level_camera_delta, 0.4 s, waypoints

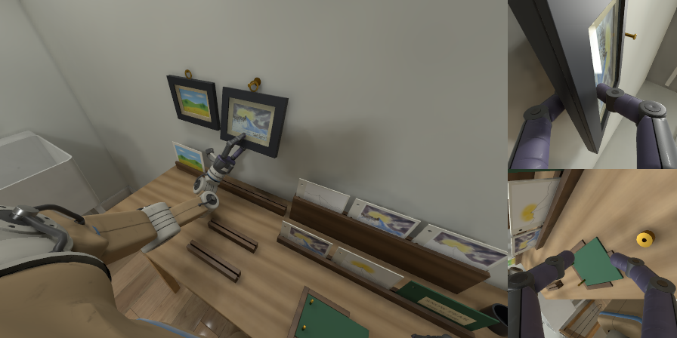R 320 496 45, -32 75 59, 13 65 -75, 40, tips 0 -28 146, 0 28 147. L -32 308 549, 62 -74 28, -40 -60 -69, 5, tips 0 10 143, 0 -12 145. Base. Head 31 39. Camera 588, 0 63 78, 100 0 0

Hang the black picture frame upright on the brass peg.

R500500500500500500501t500500500i500500500 L503501509487500507517t500512501i500489500 B500500500
